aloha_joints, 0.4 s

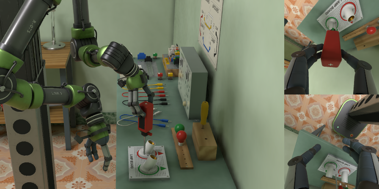R joints -43 -49 120 -40 -81 -72, 160 -243 115, 0 0 -100, -57 82 0, 56, tips 0 -37 145, 12 36 146, -12 36 147. L joints -68 -2 111 -46 -104 -70, 326 -123 251, 27 -27 -92, 67 74 -2, 35, tips 0 26 144, 12 -26 146, -12 -26 146. Torso joints 816. Base. Camera 227 -1395 906, 6 91 -42, 100 -6 1
[-1.181, -0.031, 1.934, -0.798, -1.810, -1.219, 0.28, 0.000, 0.026, 0.144, 0.012, -0.026, 0.146, -0.012, -0.026, 0.146, -0.743, -0.854, 2.101, -0.701, -1.410, -1.259, 0.44, 0.000, -0.037, 0.145, 0.012, 0.036, 0.146, -0.012, 0.036, 0.147, 0.816, 0.000, 0.000, 0.000]

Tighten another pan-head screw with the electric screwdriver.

[-1.139, -0.041, 1.885, -0.782, -1.735, -1.212, 0.16, 0.000, -0.002, 0.133, 0.012, 0.001, 0.136, -0.012, -0.001, 0.137, -0.747, -0.854, 2.100, -0.701, -1.412, -1.255, 0.45, 0.000, -0.037, 0.145, 0.012, 0.036, 0.146, -0.012, 0.036, 0.147, 0.816, 0.000, 0.000, 0.000]
